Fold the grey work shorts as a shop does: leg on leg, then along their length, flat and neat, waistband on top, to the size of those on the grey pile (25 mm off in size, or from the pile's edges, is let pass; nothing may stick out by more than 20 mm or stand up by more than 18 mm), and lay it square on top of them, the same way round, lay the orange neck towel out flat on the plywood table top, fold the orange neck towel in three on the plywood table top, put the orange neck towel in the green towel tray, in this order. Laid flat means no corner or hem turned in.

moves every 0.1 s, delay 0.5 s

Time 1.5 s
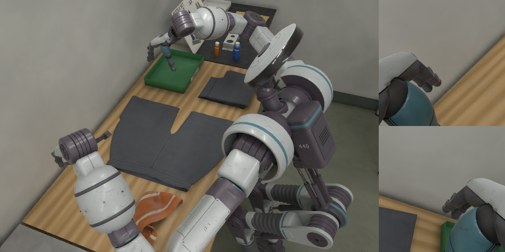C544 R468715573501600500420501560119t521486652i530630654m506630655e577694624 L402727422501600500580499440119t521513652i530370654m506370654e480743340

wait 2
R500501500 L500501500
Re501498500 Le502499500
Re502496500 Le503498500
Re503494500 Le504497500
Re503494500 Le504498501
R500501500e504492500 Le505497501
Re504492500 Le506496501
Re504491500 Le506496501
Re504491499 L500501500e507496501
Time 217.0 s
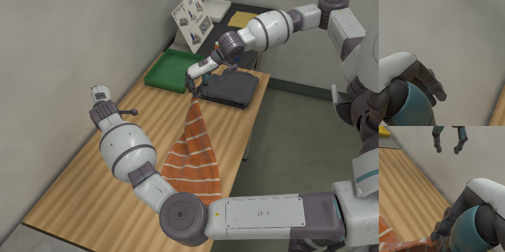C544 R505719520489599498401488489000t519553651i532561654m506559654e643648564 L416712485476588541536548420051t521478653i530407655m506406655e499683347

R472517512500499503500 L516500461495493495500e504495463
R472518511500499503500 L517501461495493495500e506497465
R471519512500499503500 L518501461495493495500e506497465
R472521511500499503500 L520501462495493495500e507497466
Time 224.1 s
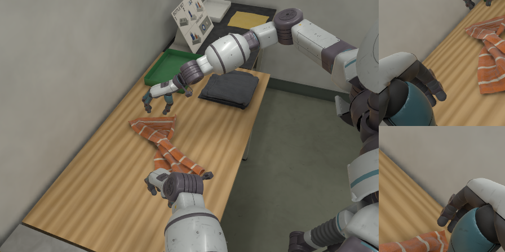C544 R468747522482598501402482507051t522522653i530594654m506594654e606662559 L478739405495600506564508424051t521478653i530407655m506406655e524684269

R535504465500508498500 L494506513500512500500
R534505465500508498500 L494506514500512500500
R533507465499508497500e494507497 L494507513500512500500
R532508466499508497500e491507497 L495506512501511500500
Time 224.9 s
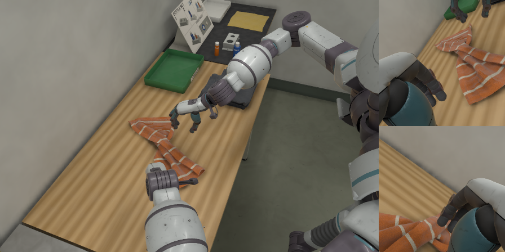C544 R499747493488599503406488531051t522522653i530594654m506594654e613666560 L473745416497600507533507406051t521478653i530407655m506406655e517684279

R524511473500506498500 L496506509500509500500
R522510474499506498500 L496504509500508500500
R519510476499506499500e481513491 L497504508500507500500
R518510478500505499500 L498504508500507500500e495500511
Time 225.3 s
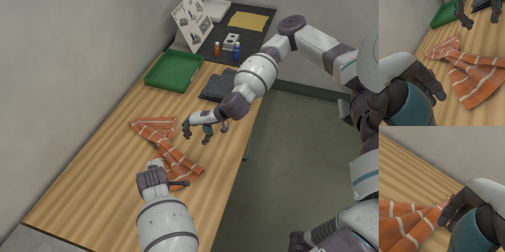C544 R511750481490599504410489542051t522522653i530594654m506594654e608670558 L471747421498600508519508402051t521478653i530407655m506406655e514685285

R516509481500504499500 L497504506500506500500
R514508483500503499500 L497502506500505500500
R511508487500503499500 L499503505500504500500
R506505493 L499501503
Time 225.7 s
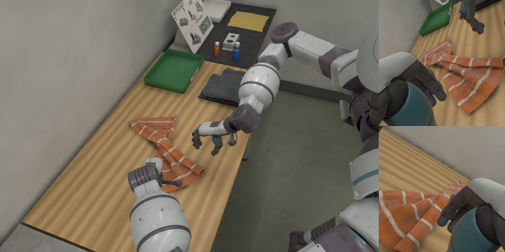C544 R520754471492600504413491549051t522522653i530594654m506594654e603675555 L470749424499600508508508401051t521478653i530407655m506406655e513686289

hold
hold
hold
hold
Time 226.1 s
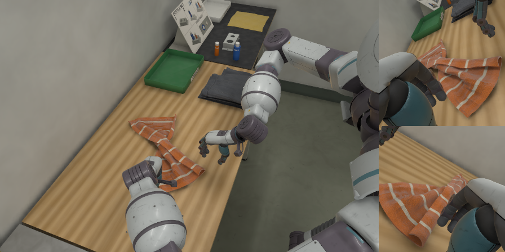C544 R526758464493600504416491553051t522522653i530594654m506594654e597680552 L469751427500600508500508400051t521478653i530407655m506406655e511687293

R498501500500500499500 L504506504500499500500
R497503500500501499500 L508512509500498500500
R496505500500501498500 L511517514500497500500
R495506500501502498500 L511517515500496500500
R494505500 L512519516500495500500
R494506499501502499500 L512521516500495500500
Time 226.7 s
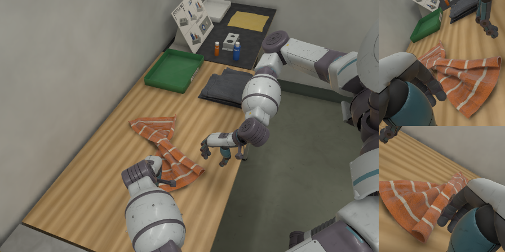C544 R527759463493600504416492554051t522522653i530594654m506594654e595682550 L469751427500600508499508400051t521478653i530407655m506406655e511687294

R494507500500502498500 L512522516500494500500e499510510
R493508499500502498500 L511522516500494501500e500510510
R493507500501502498500 L509522514500494501500e501512510
R492507500501502498500 L507522513501495500500e502514510
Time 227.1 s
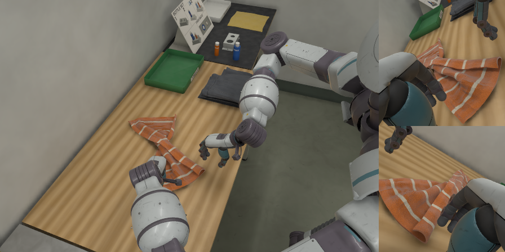C544 R525760463495600505417493556051t522522653i530594654m506594654e593683549 L473757432500600508503508400051t521478653i530407655m506406655e511690297

R493508500501502498500 L504523511
R493507499501502498500e491501495 L503521510500499500500
R493506499501502499500e491500495 L501518508
R493506499500502499500 L500516504
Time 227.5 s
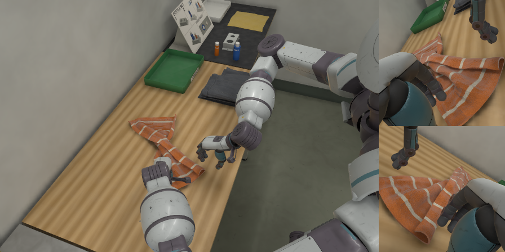C544 R523763462498600506419495558051t522522653i530594654m506594654e589685547 L478767439499600507512507401051t521478653i530407655m506406655e511696302

R495508500500502498500 L501516501
R495505500 L500511500
R495504500501501499500 L500508500
R496504500 L500507500
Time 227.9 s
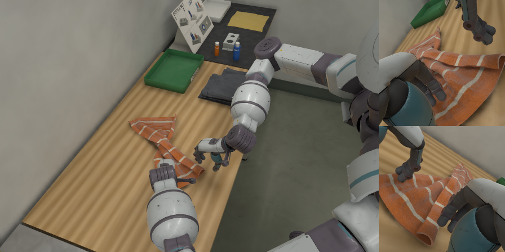C544 R520766462501600507420497560051t522522653i530594654m506594654e585686545 L480775444499600508515508401051t521478653i530407655m506406655e511700307

L500504501
R499501500 L500503500
hold
hold
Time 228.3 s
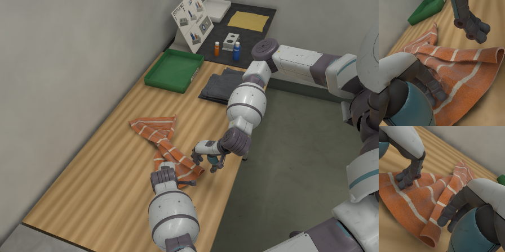C544 R518769462503600507422498562051t522522653i530594654m506594654e584687543 L479781444499600507515508401051t521478653i530407655m506406655e512703308

R499502501 L500503502t500497500i500504500m500502500
R499504501500501499500 L499503504t500493500i500507500m500505500
R499507501 L499503505t500493500i500507500m500505500
R498508500 L499503505i500507500m500505500
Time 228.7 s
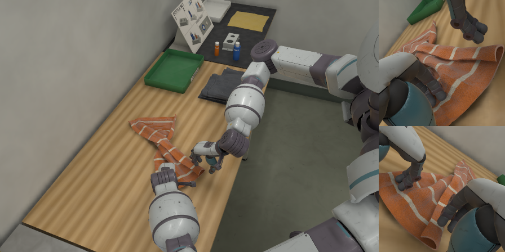C544 R517770462504600508422498563051t522522653i530594654m506594654e583688543 L480782445499600507515507401051t521478653i530407655m506406655e512703308

R498510500 L499503505t500494500i500507500m500505500
R498510500499500500500 L499502505i500507500m500505500
R498511500 L499503505t500493500i500507500m500505500
R498510501499501500500e498502498 L499503506t500493499i500507499m500505500
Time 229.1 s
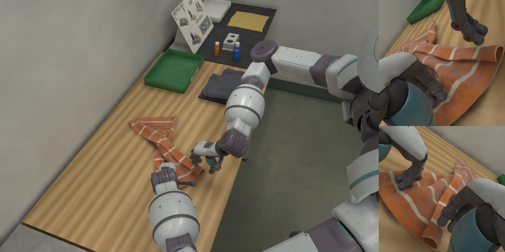C544 R517771462504600508422498563051t522522653i530594654m506594654e583689542 L480782445499600507515507401045t521476654i530412655m506410655e512703310

R498510500 L499503506t500492499i500508499m500505500
R498509500 L499502505i500507500m500505500
R499508500 L499502503t501494500m500505500
R499506500 Lt501495500i500506500m500505500
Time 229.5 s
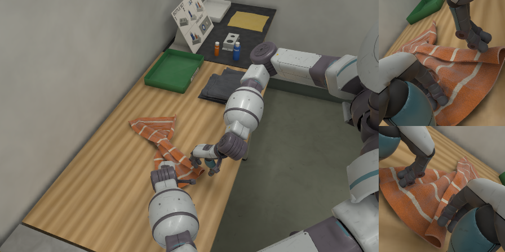C544 R516774462505600508423499563051t522522653i530594654m506594654e583690542 L479782447499600507515507401035t521473654i530420655m506415655e511704311

Lt500495500i500506500m500505500
Lt500494500i500507500m500505500
Lt500494500i500507499m500506500
R500500501500500499500 Lt500494500m500506500
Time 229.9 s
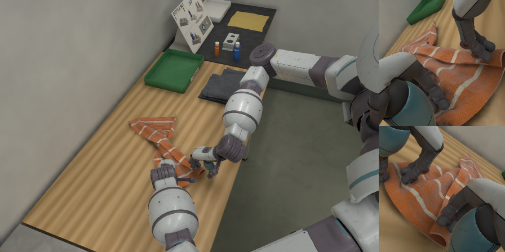C544 R516778462505600507423500564051t522522653i530594654m506594654e582692541 L479782449499600507515507401021t521467653i529428655m506422655e511704313

Lt500493500m500506500
Lt500492499m500506499
Lt500497499m500507499
Lt500490497i500506498m500503498
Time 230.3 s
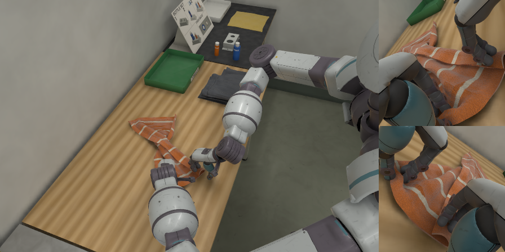C544 R515780462505600507423499564051t522522653i530594654m506594654e582692541 L479782450499600507515508401009t521461654i530435656m506428655e511704313

Lt501481495i499512496m501505497
Lt502472491i499517493m501507496
R502500502 Lt502472490i499518493
R504501505 Lt502471490m500506498
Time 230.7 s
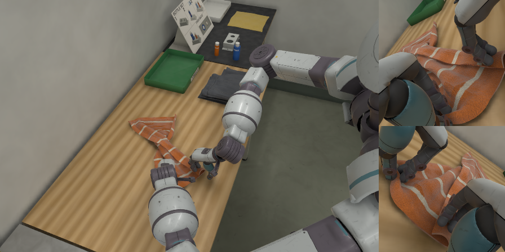C544 R516780462506600507423500564051t522522653i530594654m506594654e582692541 L479782450499600508515508401003t522459655i530436655m506434655e511704313

R506501508 Lm500505498
R507501509
R508501509 Li495516493
R509501510
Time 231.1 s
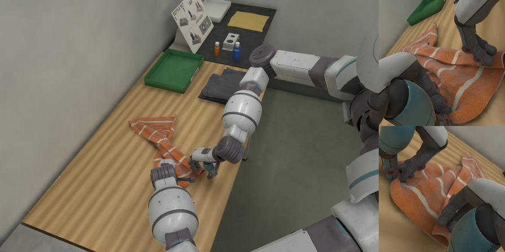C544 R516780462506600507423500564051t522522653i530594654m506594654e582692541 L479782450499600508515508401000t522457654i530438655m506438653e511704313

R509501510e510494507
R509501511
R509501512499501501500
R510501513
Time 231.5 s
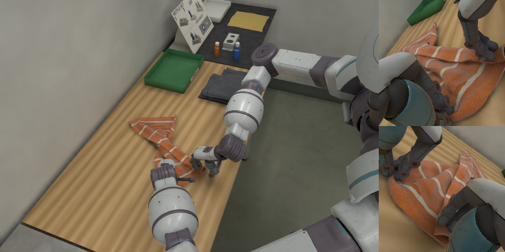C544 R518780465506600507423500564051t522522653i530594654m506594654e585692543 L479782450499600508515508401000t523456654i534439655m506440653e511704313

R511501513498500501500
R510500512498500502500
R510501513498500502500i499500501
R510501512
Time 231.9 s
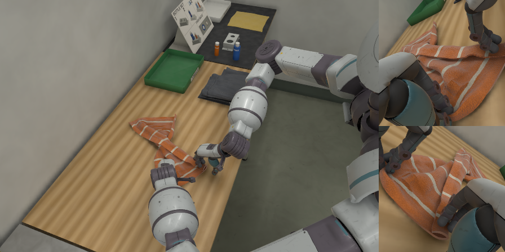C544 R522780470505600507423500564051t522522653i530594654m506594654e591689546 L479782450499600508515508401000t522455654i533438655m506440653e511704313

R509501511498500501500e515492508
R509501510498500501500i500499500
R508501510498500501500
R507500510499500501500
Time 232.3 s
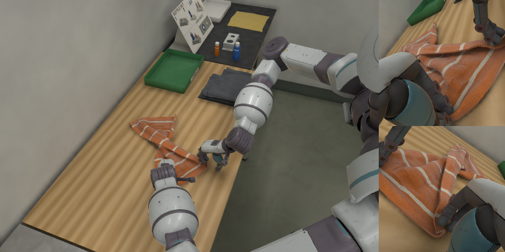C544 R526780475503600504423500564051t522522653i530594654m506594654e599688551 L479782450499600508515508401000t522455654i533438655m506440653e511704313

R506500509499500501500
R506501508499500501500
R504501504
hold
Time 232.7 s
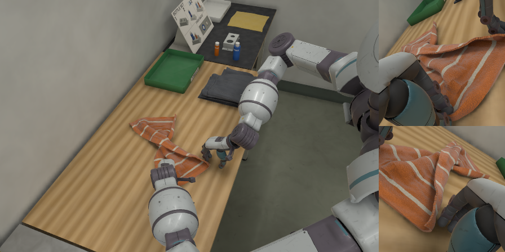C544 R529781478502600502423500564051t522522653i529594655m506594654e604685553 L479782450499600508515508401000t522455654i533438655m506440653e511704313

hold
hold
hold
hold
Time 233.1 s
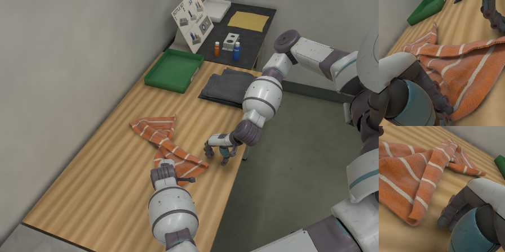C544 R532781482500600500423500564051t522522653i530593655m506594654e611684556 L479782450499600508515508401000t522455654i533438655m506440653e511704313

hold
hold
hold
R498495499
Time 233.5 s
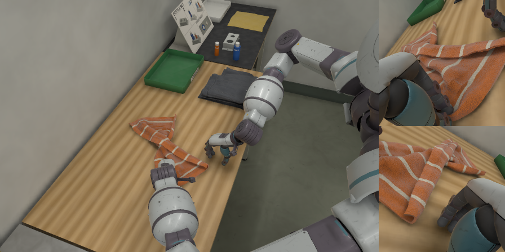C544 R532781482500600500423500564051t522522653i530593655m506594654e611684556 L479782450499600508515508401000t522455654i533438655m506440653e511704313

R496489497
R493486495500501500500
R491487493
R489489490500501500500e484499496
R487492488500502500500e481500495
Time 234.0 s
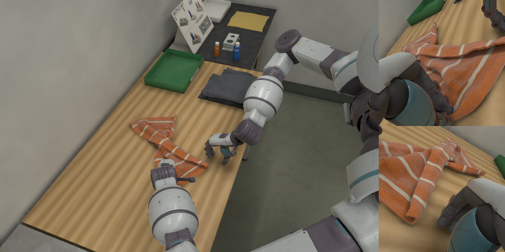C544 R532781482500600500423500564051t522522653i530593655m506594654e611684556 L479782450499600508515508401000t522455654i533438655m506440653e511704313

R483495485500502500500
R479497484500503500500
R476498481500503500500
R476499479500503500500 Lm501505498
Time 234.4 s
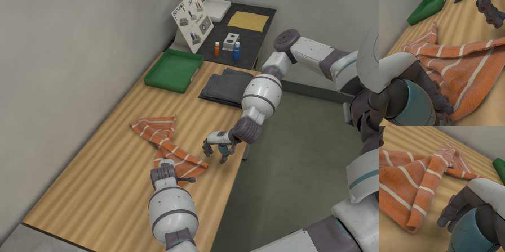C544 R529775479500600500424500565051t522522653i530593655m506594654e607683555 L479782450499600508515508401000t522455654i533438655m506440653e511704313

R476501479e469508483
R478504481500501500500e472507484
R481509485e477508486
R486512488e484510488
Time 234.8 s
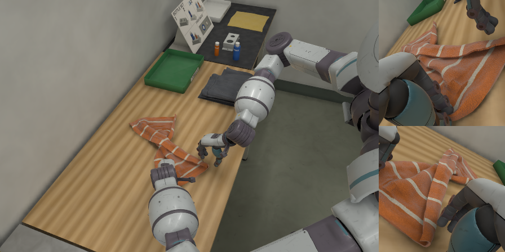C544 R521773473500600500427500568051t522522653i530593655m506594654e597686550 L479782450499600508515508401000t522455654i533438655m506440653e511704313

R492512493
R496510498
R500510500
R501508501
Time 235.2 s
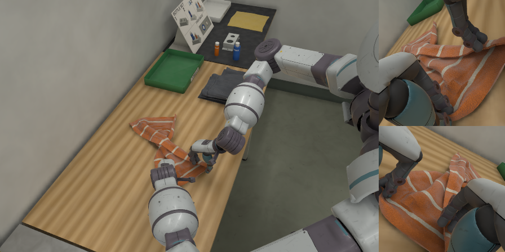C544 R513774466500600500428500569051t522522653i530593655m506594654e587688545 L479782450499600508515508401000t522455654i533438655m507440653e511704313

R502505502
R504502504
R506501506
R507500507
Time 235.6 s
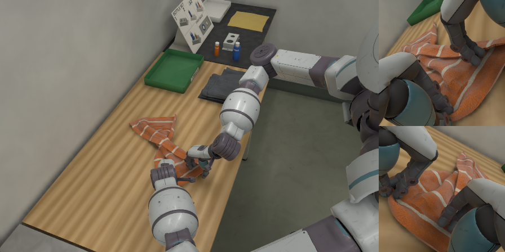C544 R510779463500600500428500570051t522522653i530593655m506594654e583692541 L479782450499600508515508401000t522455654i533438655m507440653e511704313

R508500508
R508500509
R509501510e510494507
R510500510
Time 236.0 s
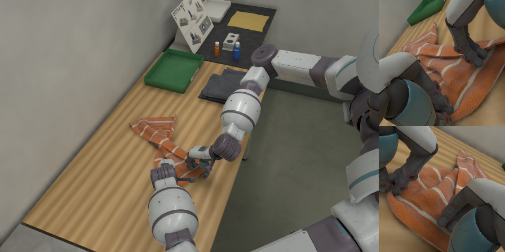C544 R511781464500600500428500569051t522522653i530593655m506594654e584693542 L479782450499600508515508401000t522455654i533438655m507440653e511704313

R510500510
R511501510
R510501510
R509500509
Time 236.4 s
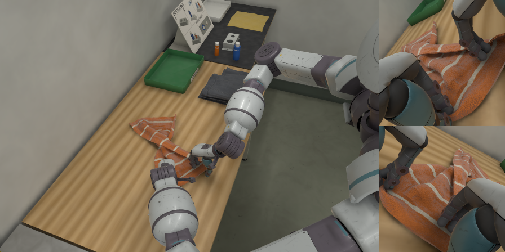C544 R515781468500600500428500569051t522522653i530593655m506594654e589691545 L479782450499600508515508401000t522455654i533438655m507440653e511704313

R508501509
R507501508
R506501506
R505500505
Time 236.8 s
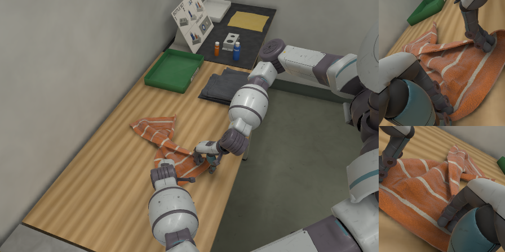C544 R519781472500600500428500569051t522522653i530593655m506594654e593690547 L479782450499600508515508401000t522455654i533438655m507440653e511704313

R503500503
hold
R500500500
hold
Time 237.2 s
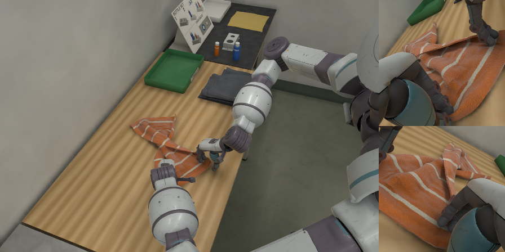C544 R522781475500600500428500569051t522522653i530593655m506594654e598688550 L479782450499600508515508401000t522455654i533438655m507440653e511704313

hold
R499498500501500501500e497497500
R498495501
R496495501502500502500
R494498502502500502500
R493500503502500502500
R493501503502500502500
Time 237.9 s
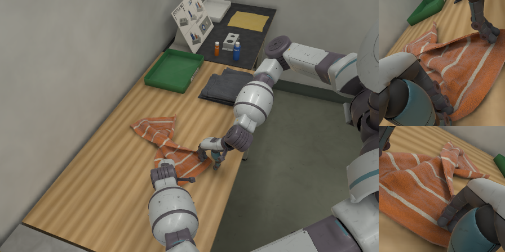C544 R523781476500600500428500569051t522522653i530593655m506594654e599688550 L479782450499600508515508401000t522455654i533438655m507440653e511704313

R495502502502500502500
R498505500
R499508500501500501500
R500510500
